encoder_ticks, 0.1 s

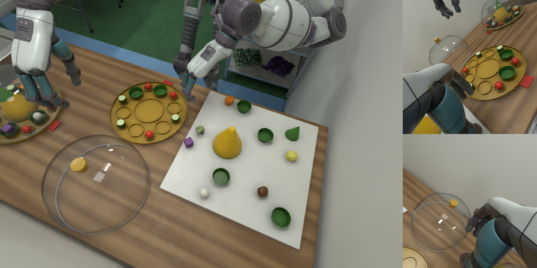R joints 89 28 -55 95 -140 88 -134, 840 -54 237, 0 0 -100, 100 9 0, 48, tips 21 24 153, 34 92 155, 9 92 154. L joints 41 48 -23 129 45 -77 17, 588 201 91, 0 0 -100, -88 48 0, 67, tips 21 -14 153, 34 -101 155, 9 -102 155. Torso joints 464. Base. Camera 1049 360 624, -47 -15 -87, -35 94 3
3065,2365,1422,3135,456,3045,522,48,21,24,153,34,92,155,9,92,154,2514,2590,1787,3515,2559,1167,2244,67,21,-14,153,34,-101,155,9,-102,155,464,0,0,2048

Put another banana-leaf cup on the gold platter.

3065,2365,1422,3134,455,3046,522,48,22,24,153,34,92,154,9,92,155,2455,2628,1842,3539,2522,1160,2327,67,21,-15,153,34,-102,155,9,-102,155,464,0,0,2048
